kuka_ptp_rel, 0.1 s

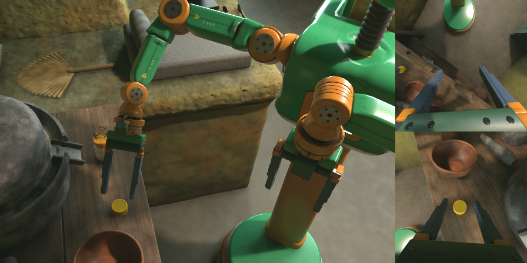R joints 39 94 -75 96 -42 16 -60, 393 -365 64, 66 23 -72, 33 -94 0, 56. L joints 114 6 -83 81 -67 103 -101, 330 -5 267, 0 0 -100, 0 100 0, 80. Torso joints 773. Camera 779 18 881, -59 -29 -75, -50 87 5

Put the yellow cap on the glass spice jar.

R: PTP_REL {A1 -0.14, A2 -1.31, A3 -0.72, A4 -1.33, A5 2.20, A6 -0.46, A7 -2.61}
R: GRIP(52.9)
